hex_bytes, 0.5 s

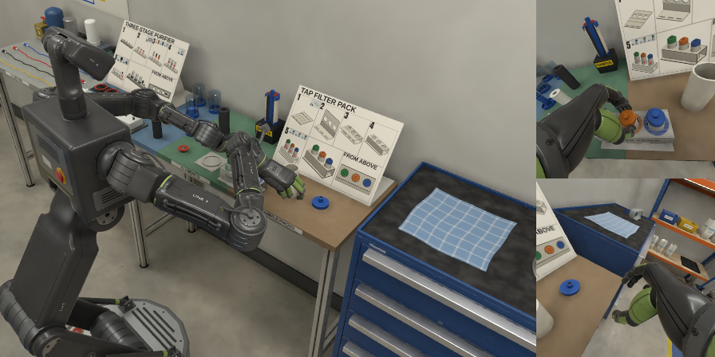R 103 947 1201, 28 93 23, 84 -13 -52, 56, tips 15 11 125, 24 82 125, 7 82 125, -10 40 66, -22 39 59. L -46 1021 1429, 35 93 -8, -32 4 -95, 27, tips 15 -24 124, 24 -66 125, 6 -67 126, -10 -43 56, -22 -42 51. Base. Camera 1945, 2 60 80, 100 -4 0

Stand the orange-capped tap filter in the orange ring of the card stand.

8008008008008008006AA800800800800800800800800800800800800800800800800800800800800800A4F8018E582880779880F80574E82A800800800800800800800800800
